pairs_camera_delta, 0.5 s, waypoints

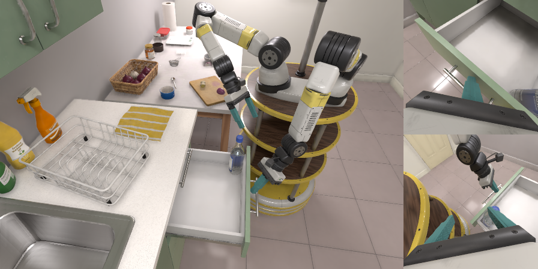R 208 -65 1073, 45 86 22, -68 50 -53, 93. L 225 239 1024, -49 76 43, -36 -62 69, 0. Camera 1579, -1 -74 -68

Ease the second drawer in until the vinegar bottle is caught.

R: position x=+0 y=+1 z=+0 rotation rx=-0.2 ry=+0.4 rz=+0.0 | L: position x=-78 y=-8 z=+9 rotation rx=+0.1 ry=-0.1 rz=+0.2 grip=+1
